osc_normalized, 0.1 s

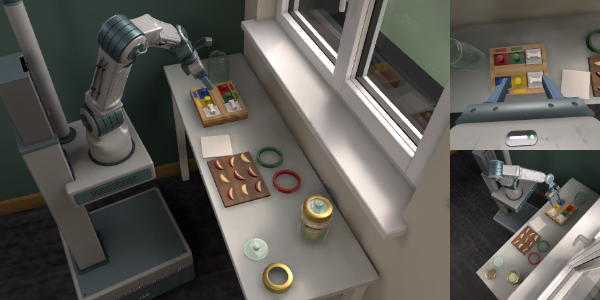R 464 43 159, 46 -9 -88, -17 -98 0, 70. Base. Camera -58 -1118 1079, 32 63 -71, 89 -46 -1

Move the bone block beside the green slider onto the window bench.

[0.009, -0.008, -0.003, 0.000, 0.000, 0.000, -0.28, 0.000, 0.000, 0.000]
